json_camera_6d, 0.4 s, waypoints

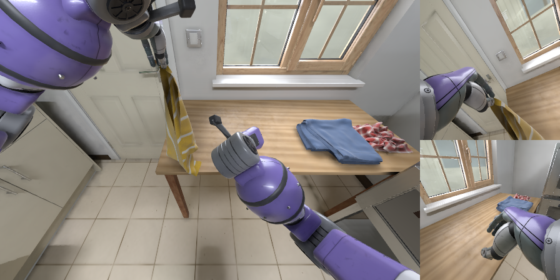R 95 -2 480, -21 11 97, 90 -36 23, 40, tips 15 19 124, 21 74 126, 4 74 126, -13 75 122. L -121 -199 364, -3 38 92, 21 91 -37, 0, tips 14 -44 122, 20 -58 125, 4 -55 125, -12 -51 121. Base. Head 0 46. Camera 1368, 0 -70 -72
{"right": {"position": [0.095, -0.002, 0.480], "rotation": [-0.379, -0.925, 0.020, 0.901, -0.365, 0.234], "gripper": 0.040, "thumb": [0.015, 0.019, 0.124], "index": [0.021, 0.074, 0.126], "middle": [0.004, 0.074, 0.126], "ring": [-0.013, 0.075, 0.122]}, "left": {"position": [-0.121, -0.199, 0.364], "rotation": [0.978, -0.180, 0.105, 0.206, 0.906, -0.371], "gripper": 0.000, "thumb": [0.014, -0.044, 0.122], "index": [0.020, -0.058, 0.125], "middle": [0.004, -0.055, 0.125], "ring": [-0.012, -0.051, 0.121]}, "base": [0.000, 0.000, 0.000], "head": [0.001, 0.799]}

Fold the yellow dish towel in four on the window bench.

{"right": {"position": [0.086, 0.011, 0.489], "rotation": [-0.197, -0.980, 0.025, 0.968, -0.191, 0.164], "gripper": 0.041, "thumb": [0.015, 0.018, 0.124], "index": [0.021, 0.074, 0.126], "middle": [0.004, 0.075, 0.126], "ring": [-0.013, 0.074, 0.122]}, "left": {"position": [-0.117, -0.209, 0.368], "rotation": [0.973, -0.195, 0.126, 0.229, 0.903, -0.364], "gripper": 0.000, "thumb": [0.019, -0.066, 0.111], "index": [0.020, -0.042, 0.118], "middle": [0.004, -0.048, 0.121], "ring": [-0.012, -0.051, 0.121]}, "base": [0.001, 0.000, -0.001], "head": [0.001, 0.799]}
